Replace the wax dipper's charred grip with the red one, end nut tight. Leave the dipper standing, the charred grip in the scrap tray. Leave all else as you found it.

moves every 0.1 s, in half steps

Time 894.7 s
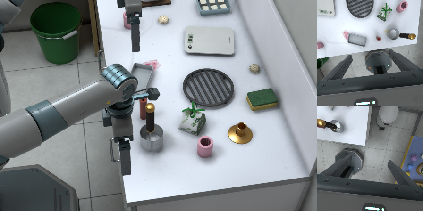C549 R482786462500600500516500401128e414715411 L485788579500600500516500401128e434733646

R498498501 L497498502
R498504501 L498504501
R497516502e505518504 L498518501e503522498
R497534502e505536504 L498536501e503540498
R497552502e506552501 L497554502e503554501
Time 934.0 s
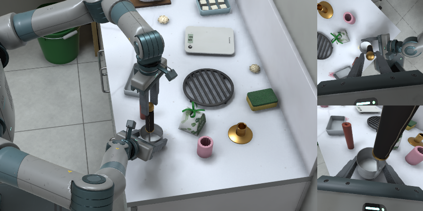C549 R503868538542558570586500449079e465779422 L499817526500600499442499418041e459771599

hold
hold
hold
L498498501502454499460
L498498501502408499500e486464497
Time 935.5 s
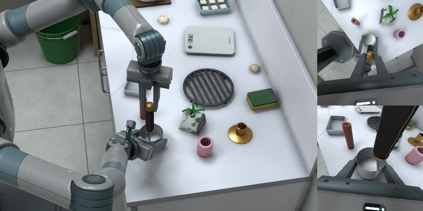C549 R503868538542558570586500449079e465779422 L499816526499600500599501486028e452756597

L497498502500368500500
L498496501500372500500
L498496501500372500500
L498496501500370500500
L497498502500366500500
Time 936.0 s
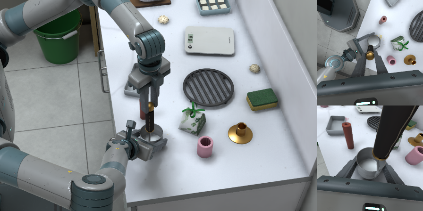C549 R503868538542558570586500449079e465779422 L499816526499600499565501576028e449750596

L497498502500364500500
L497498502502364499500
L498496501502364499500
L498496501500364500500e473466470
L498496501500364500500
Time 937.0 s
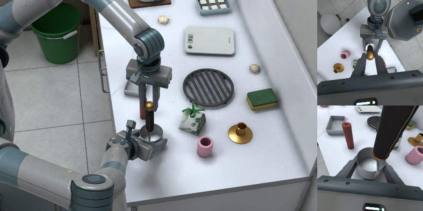C549 R503868538542558570586500449079e465779423 L499816526500600499402500520028e436735585

L498498501500448500500
L497498502500482500500
hold
L497498502
hold
L498488501
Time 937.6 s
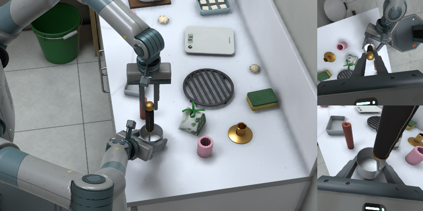C549 R503868538542558570586500449079e465779423 L499816526500600500400500496028e435734583

L498476504
L501464516500502500500e510506520
L505458537500504500500e519512545
L513474568500506500500e524516570
L519500597500510500500
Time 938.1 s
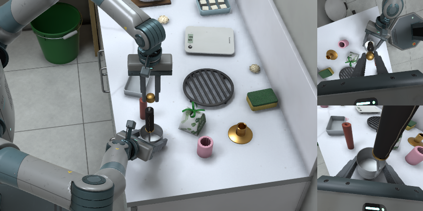C549 R503868538542558570586500449079e465779423 L500809532500600500400500499028e436734589

L522522612500512500500
L523534618500514500500
L523536618502514499500
L522538619502514499500
L522542616502512499500
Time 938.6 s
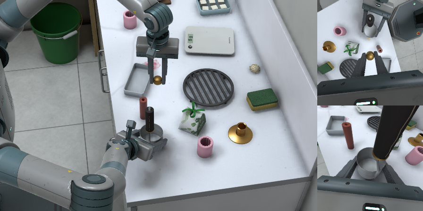C549 R503868538542558570586500449079e465779422 L506816557501600500400501509028e438737610

L522550612500512500500e517546586
L518570591501512502500e523558578
L511592566501514502500
L505610537502512499500
L501618516502510499500
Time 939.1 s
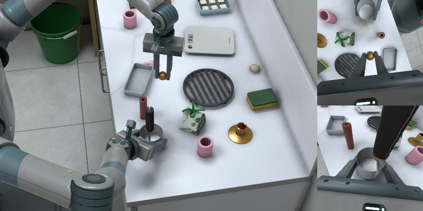C549 R503868538542558570586500449079e464779422 L510834575500600500402500518028e442748625

L498622504
L498624501500504500500e539580520
L498620501
L497612502
L497588499
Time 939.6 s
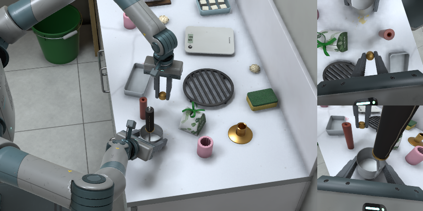C549 R503868538542558570586500449079e464779422 L510861576500600501402500521028e450762628

L497564499
L497544499
L497532502e510530505
L497520502e507526507
hold
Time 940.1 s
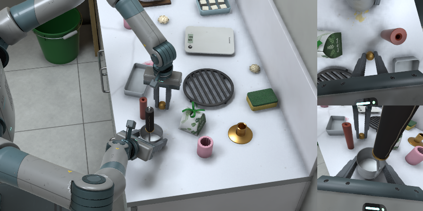C549 R503868538542558570586500449079e464779422 L509872576500600501402500521028e453769629

hold
hold
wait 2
L500500500
hold
hold
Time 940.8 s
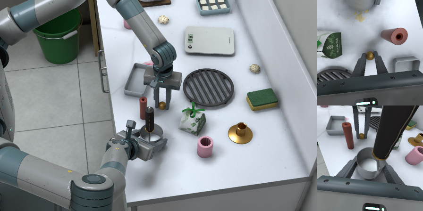C549 R503868538542558570586500449079e464779422 L510872576500600501402500521028e453769629

hold
L498502501
hold
L498504501
hold
hold
L498504501499500498521
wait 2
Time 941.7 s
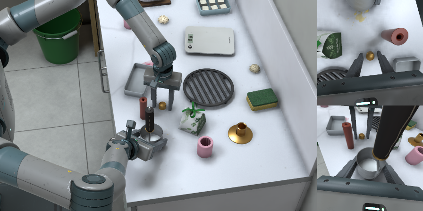C549 R503868538542558570586500449079e464779422 L510872575500600500402500521049e453770629

hold
L498492501
L498476501
L498448501
L498418501
L498394501
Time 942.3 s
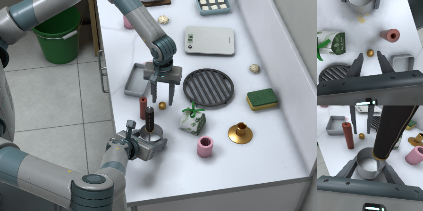C549 R503868538542558570586500449079e464779422 L510863575501600500402501521049e451766629

L498380501
L498372501
L497370502
L496370498
L496372493
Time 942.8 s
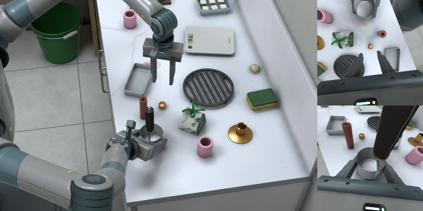C549 R503868538542558570586500449079e464779422 L510835575501600500402501521049e445754629

L493382474
L486400445
L478422414
L473444394
L471458383e506476409
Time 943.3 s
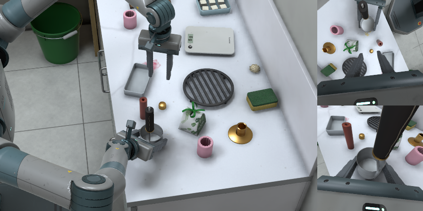C549 R503868538542558570586500449079e464779422 L506816559500600500402500521049e442745618

L471464381
L470466379
L470466379
L471486388
L476518404
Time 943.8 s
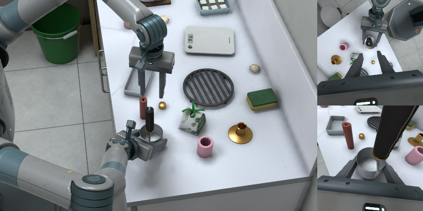C549 R503868538542558570586500449079e465779422 L500810533500600501402500521049e442741598

L482550431
L489564464
L495562489
L497554499
L497540502
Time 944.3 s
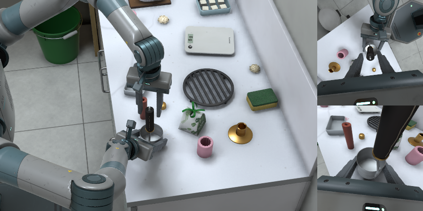C549 R503868538542558570586500449079e465779423 L499823526500600500402500521049e445745592

hold
hold
hold
hold
L498498501
L498498501500500500460
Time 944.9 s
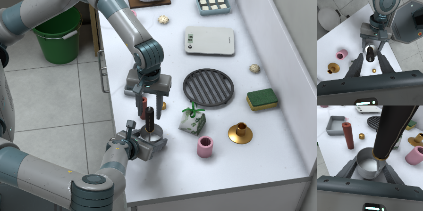C549 R503868538542558570586500449079e465779422 L499825526500600500402500521048e446746593

L498498501500500500460
L497498502500500500466
hold
L497486502
L498466501
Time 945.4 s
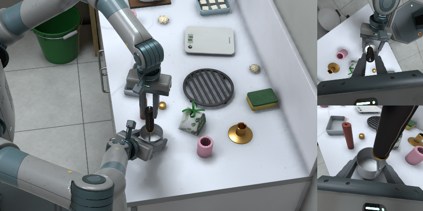C549 R503868538542558570586500449079e465779422 L499824526500600500402500521026e446746593

L498442501
L498424501
L497414502
L497412502
L497410502
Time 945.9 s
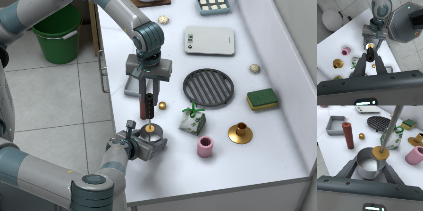C549 R503868538542558570586500449079e465779422 L499807526500600500402500521026e443741591

L497408502
L497404514
L493402533
L489424564
L483460596
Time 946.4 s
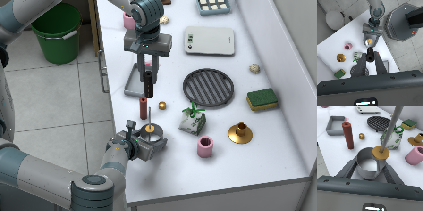C549 R503868538542558570586500449079e465779423 L498788533501600500402501521026e438736590

L480504617e481482607
L480538622e483492618
L480558617
L481568612
L480570610
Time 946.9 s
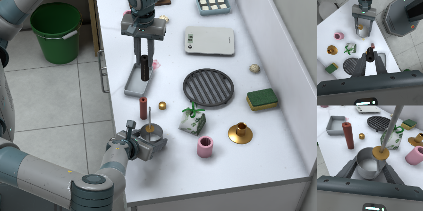C549 R503868538542558570586500449079e464779422 L494798558501600500402501521026e433734616

L480570610
L480570610
L480570610
L483570611
L483570611
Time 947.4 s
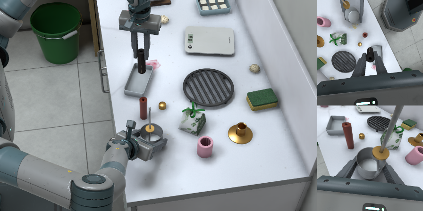C549 R503868538542558570586500449079e464779422 L491814583501600500402501521026e429739639

L480570610
L480570610e475540583
L483576599e479542571
L487590577e491546556
R498498501 L491592549e503546538
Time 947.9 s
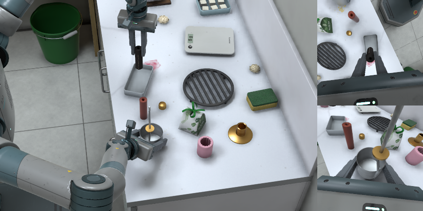C549 R503868538542558570586500449079e464779422 L487832604500600500402500521026e423749657

L493580523e513538520
L495554508500500500500e514526507
L497528502e511514502
Le507506500
hold
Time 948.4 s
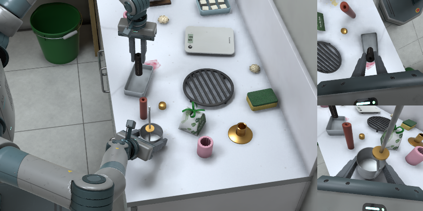C549 R503868538542558570586500449079e465779422 L487842606500600500402500521026e425753660

hold
hold
L500518500
L500540500
L497554499
L497552499
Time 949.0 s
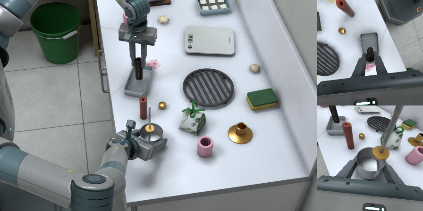C549 R503868538542558570586500449079e465779422 L487849606500600500402500521026e426756661

L497542499
L498532501
L497518499
hold
hold
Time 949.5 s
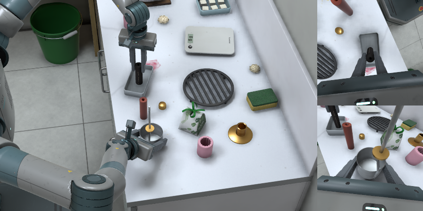C549 R503868538542558570586500449079e465779422 L487854606500600500402500521026e428759661

L498502501498500501527
hold
hold
hold
L499494498
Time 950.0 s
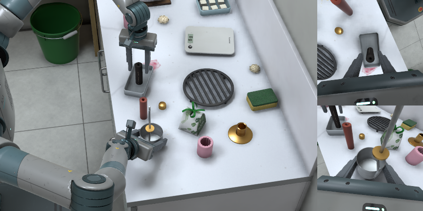C549 R503868538542558570586500449079e465779422 L487854606500600499402500521053e428759661

L499478498
L498456497497500499500
L500426488491498501500
L502406473483496504500
L510404441476494503500e498480485
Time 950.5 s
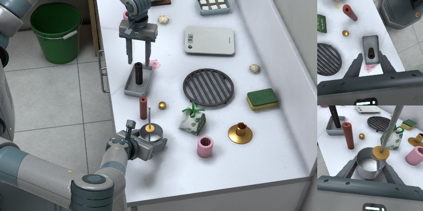C549 R503868538542558570586500449079e465779422 L488841603499600493402500520053e425756662

L516418409474494505500
L520440383474494505500
L524460371474496505500
L521492373473496506500
L517518385474496505500
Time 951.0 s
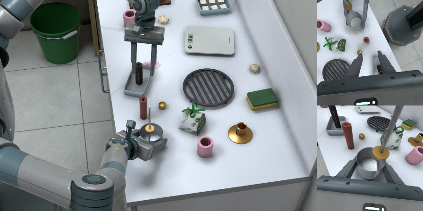C549 R503868538542558570586500448079e465779422 L493832577495596474401500516053e432755653

L507540417481496503500
L501546450487496501500
L496534479
hold
L497504499
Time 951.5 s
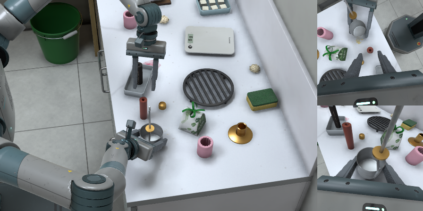C549 R503868538542558570586500449079e464779422 L493839568495594466401500514053e437761651

hold
hold
L498514497
L496532490
L494556483499502498500
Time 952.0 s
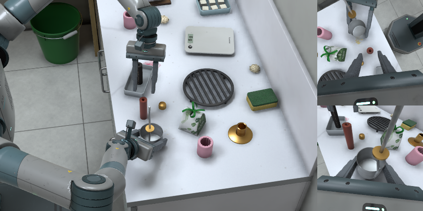C549 R503868538542558570586500449079e465779422 L493843567495594466401500514053e438762650

L494568475
L495568477
L494556480
L495544484
L494532487
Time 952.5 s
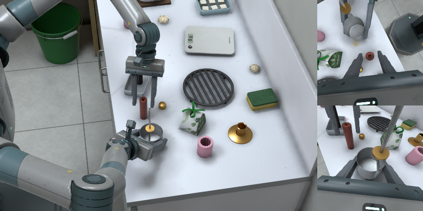C549 R503868538542558570586500449079e464779422 L492856563495594466401500515053e443767648

L496520493
hold
hold
hold
L497498499500500500460
L497498499500500500460
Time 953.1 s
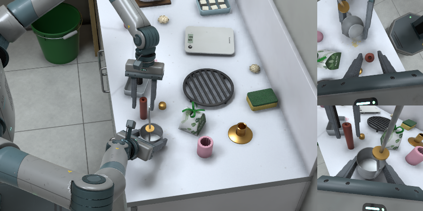C549 R503868538542558570586500449079e464779422 L492858562495594466401500515038e443768648

L498498501500500500460
L498498501500500500474
L498496501
L499482503
L499462506
L501434516500498500500
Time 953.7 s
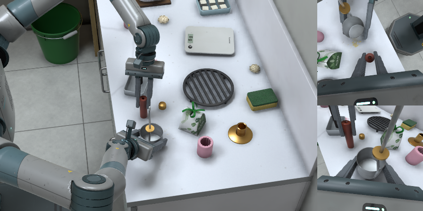C549 R503868538542558570586500449079e464779422 L492855562495594466401500515026e443767648

L502412522500496500500e475462509
L504394517500494500500e473452503
L504384500500492500500e478448488
L505382475500492500500e486446471
L506384454500490500500
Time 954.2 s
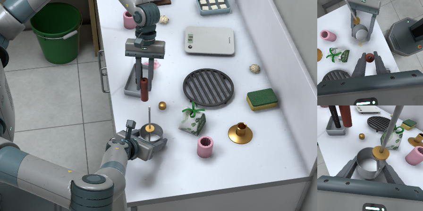C549 R503868538542558570586500449079e465779422 L494833564497594466401500510026e437757647

L504388440500490500500
L506390435500490500500
L505390433500490500500
L505392430498490501500
L505396426498490501500
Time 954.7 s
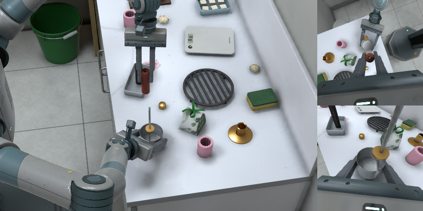C549 R503868538542558570586500448079e465779422 L495809549499594466400500502026e436744634

L508404419500490500500
L511426410500492500500
L511454403500494500500
L511480413
L508494431499498498500
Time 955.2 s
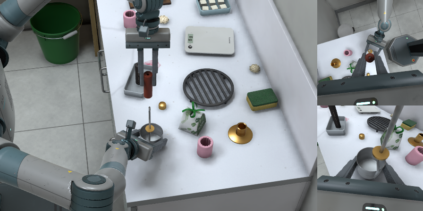C549 R503868538542558570586500448079e465779422 L498794530500594466400499497026e439739614

L506500461
hold
L499500498
hold
hold
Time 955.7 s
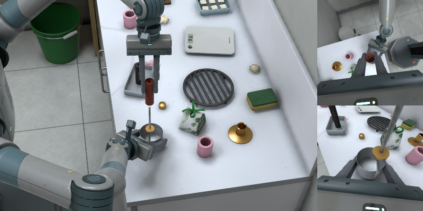C549 R503868538542558570586500449079e465779422 L499795524501594466400500496026e440739610

hold
hold
hold
L496496505
hold
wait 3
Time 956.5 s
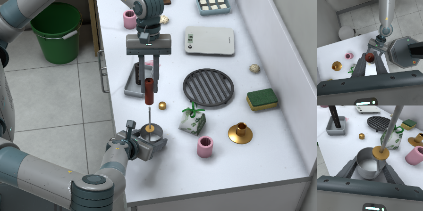C549 R503868538542558570586500449079e465779422 L499795525501594466400500496026e440739610

L497506502
L498516504499500498500
L498524504
L498524504497500499500
L497524502
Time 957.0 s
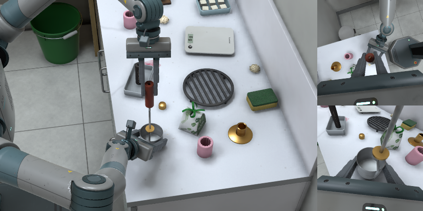C549 R503868538542558570586500449079e465779422 L499799525501594465400500496026e440740612

L497526502
L497532502
L498540504
L498552504
L497562502
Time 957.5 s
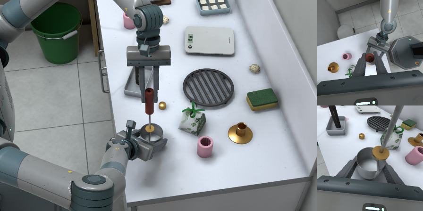C549 R503868538542558570586500449079e465779422 L499808525501594465400500496026e442743614

L497570502
L497572502
L497570502
L497566502
L498554501
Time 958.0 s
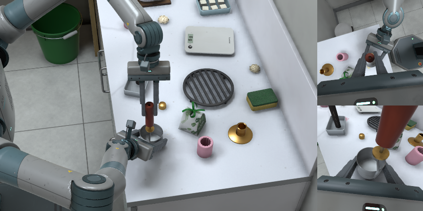C549 R503868538542558570586500449079e465779423 L499824525501593465400500496026e445748616

L497540502
L497522502
hold
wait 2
L498500501
L498502501
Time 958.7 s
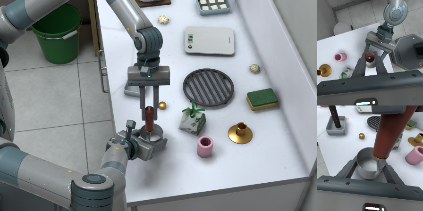C549 R503868538542558570586500449079e465779423 L499828525501594465400500496026e447750616

hold
hold
L497504502500500500523
hold
hold
hold
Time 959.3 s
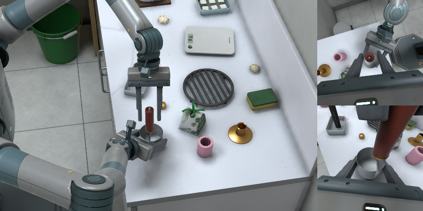C549 R503868538542558570586500449079e465779422 L499829525501594465400500496049e447751616

L498488504
L498470511
L500452526
L501436547502502499500
L506448569506504498500
